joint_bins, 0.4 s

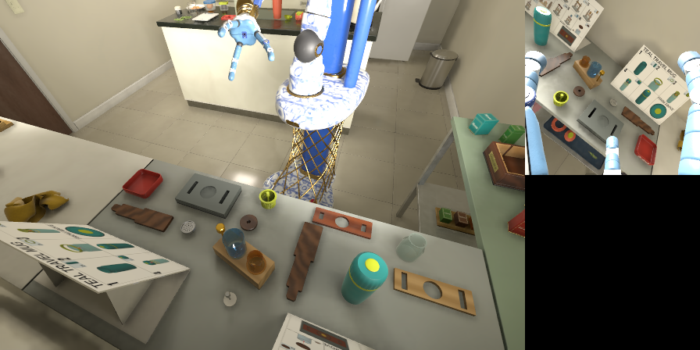R joints 14 -19 -24 145 80 56 -33, 420 -27 427, 81 48 -33, 51 -86 3, 142, tips 0 -82 147, 71 41 147, -71 41 147. Torso joints 585. Base. Camera 941 427 679, -53 -42 -73, -57 82 -5

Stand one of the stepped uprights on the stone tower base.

128 127 128 128 128 128 128 255 128 128 128 128 128 128 128 128 128 128 191 156 146
